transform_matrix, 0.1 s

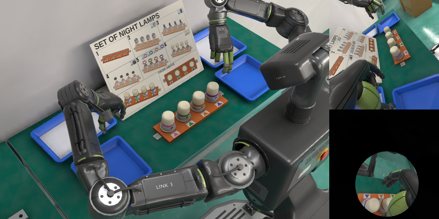R 401 -142 178, 1 1 -100, -87 49 0, 73, tips 15 2 124, 24 91 126, 7 91 125, -10 40 63, -21 39 59. L 431 313 172, -1 -1 -100, -17 98 0, 40, tips 15 -9 124, 15 -84 125, 7 -43 74, -10 -40 66, -22 -39 59. Base. Camera -256 712 1106, 50 -44 -75, -66 -75 0
right matrix: -0.489 -0.872 0.005 0.401 -0.872 0.489 0.009 -0.142 -0.011 0.000 -1.000 0.178; gripper: 0.073; thumb: 0.015 0.002 0.124; index: 0.024 0.091 0.126; middle: 0.007 0.091 0.125; ring: -0.010 0.040 0.063; little: -0.021 0.039 0.059
left matrix: -0.985 -0.175 -0.013 0.431 -0.175 0.985 -0.006 0.313 0.014 -0.004 -1.000 0.172; gripper: 0.040; thumb: 0.015 -0.009 0.124; index: 0.015 -0.084 0.125; middle: 0.007 -0.043 0.074; ring: -0.010 -0.040 0.066; little: -0.022 -0.039 0.059
base: 0.000 0.000 0.000

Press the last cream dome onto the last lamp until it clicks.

right matrix: -0.490 -0.872 0.000 0.396 -0.872 0.490 0.007 -0.184 -0.006 0.003 -1.000 0.198; index: 0.024 0.090 0.126; ring: -0.010 0.040 0.065; little: -0.021 0.039 0.060
left matrix: -0.984 -0.175 -0.015 0.431 -0.175 0.985 -0.005 0.313 0.016 -0.002 -1.000 0.171; gripper: 0.039; middle: 0.007 -0.043 0.075; little: -0.021 -0.039 0.059
